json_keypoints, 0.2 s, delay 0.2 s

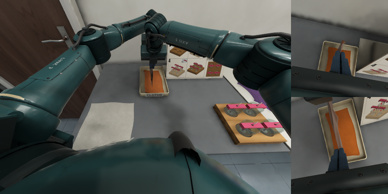R 565 127 171, 38 11 -92, 30 -96 0, 2. L 727 180 171, 45 15 -88, 29 -96 -1, 2. Base. Head 17 49. Camera 105 22 454, 63 19 -75, 29 -96 0
{"right": {"points": [520.0, 113.7, 281.0, 562.0, 137.8, 170.6, 568.4, 116.9, 170.7]}, "left": {"points": [672.5, 162.1, 276.3, 730.1, 169.3, 170.7, 723.7, 190.2, 170.9]}, "base": [0.0, 0.0, 0.000], "head": [0.298, 0.849]}

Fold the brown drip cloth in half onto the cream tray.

{"right": {"points": [519.8, 114.6, 281.1, 562.0, 137.7, 170.7, 568.0, 118.6, 170.8]}, "left": {"points": [672.1, 162.4, 276.7, 729.6, 170.4, 171.2, 723.7, 189.5, 171.3]}, "base": [6.1, -10.2, 0.000], "head": [0.296, 0.850]}
